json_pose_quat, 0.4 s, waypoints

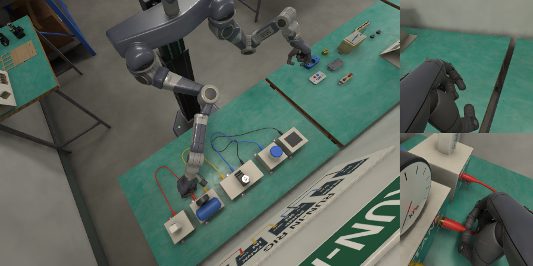R 581 -371 33, 36 -1 -93, -2 -100 0, 0, tips 17 38 106, 19 54 107, 7 44 66, -10 41 59, -21 40 54. L 407 443 229, 25 -27 -93, -73 -69 0, 14, tips 17 -26 107, 17 -67 108, 6 -43 74, -10 -40 66, -22 -39 59. Base. Camera 718 -278 1004, -37 13 -92, 57 81 -11
{"right": {"position": [0.581, -0.371, 0.033], "rotation": [0.002, 0.983, -0.011, 0.181], "gripper": 0.000, "thumb": [0.017, 0.038, 0.106], "index": [0.019, 0.054, 0.107], "middle": [0.007, 0.044, 0.066], "ring": [-0.010, 0.041, 0.059], "little": [-0.021, 0.040, 0.054]}, "left": {"position": [0.407, 0.443, 0.229], "rotation": [0.076, 0.902, -0.388, 0.173], "gripper": 0.014, "thumb": [0.017, -0.026, 0.107], "index": [0.017, -0.067, 0.108], "middle": [0.006, -0.043, 0.074], "ring": [-0.010, -0.040, 0.066], "little": [-0.022, -0.039, 0.059]}, "base": [0.000, 0.000, 0.000]}

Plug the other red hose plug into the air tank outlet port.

{"right": {"position": [0.595, -0.369, 0.035], "rotation": [0.009, 0.982, -0.040, 0.182], "thumb": [0.020, 0.059, 0.092], "index": [0.023, 0.035, 0.093], "middle": [0.007, 0.045, 0.063], "ring": [-0.010, 0.042, 0.056], "little": [-0.021, 0.041, 0.051]}, "left": {"position": [0.408, 0.443, 0.229], "rotation": [0.076, 0.903, -0.387, 0.172], "thumb": [0.017, -0.027, 0.106], "index": [0.017, -0.068, 0.108], "ring": [-0.010, -0.040, 0.065], "little": [-0.021, -0.039, 0.059]}, "base": [0.000, 0.000, 0.001]}
